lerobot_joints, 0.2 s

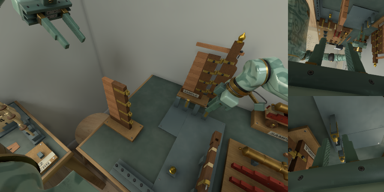R joints 95 20 -86 73 -113 88 120, 603 -46 86, 3 31 -95, -100 8 -1, 26. L joints 95 82 -47 97 -92 137 71, 386 371 358, -5 -70 -71, 100 -7 0, 40. Torso joints 238. Base. Camera 181 39 486, 62 34 -71, 48 -88 0
{"right_j1.pos": 95.0, "right_j2.pos": 20.0, "right_j3.pos": -86.1, "right_j4.pos": 72.6, "right_j5.pos": -112.7, "right_j6.pos": 87.9, "right_j7.pos": 119.6, "right_grip.pos": 24, "left_j1.pos": 94.8, "left_j2.pos": 82.4, "left_j3.pos": -47.2, "left_j4.pos": 96.6, "left_j5.pos": -92.5, "left_j6.pos": 137.3, "left_j7.pos": 70.8, "left_grip.pos": 36, "t1.pos": 238.2, "forward.pos": 0.0, "left.pos": 0.0, "turn_left.pos": 0.0}

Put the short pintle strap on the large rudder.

{"right_j1.pos": 95.1, "right_j2.pos": 20.0, "right_j3.pos": -86.1, "right_j4.pos": 72.5, "right_j5.pos": -112.7, "right_j6.pos": 87.9, "right_j7.pos": 119.6, "right_grip.pos": 0, "left_j1.pos": 94.7, "left_j2.pos": 82.4, "left_j3.pos": -47.2, "left_j4.pos": 96.6, "left_j5.pos": -92.5, "left_j6.pos": 137.3, "left_j7.pos": 70.8, "left_grip.pos": 36, "t1.pos": 238.2, "forward.pos": 0.0, "left.pos": 0.0, "turn_left.pos": 0.0}
